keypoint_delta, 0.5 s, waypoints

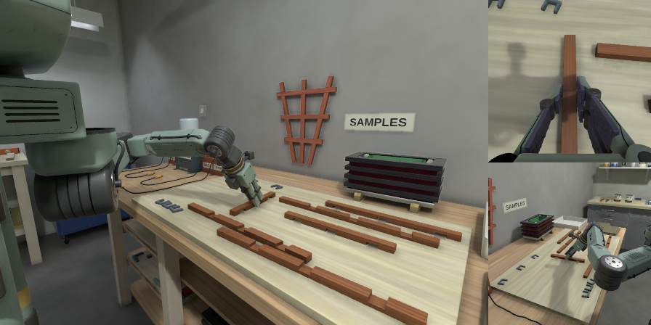R 27 265 754, 38 80 46, 77 0 -64, 21. Base. Camera 311, 0 19 98, 100 2 0

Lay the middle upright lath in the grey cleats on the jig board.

R500501500487499511512500490 B500500500
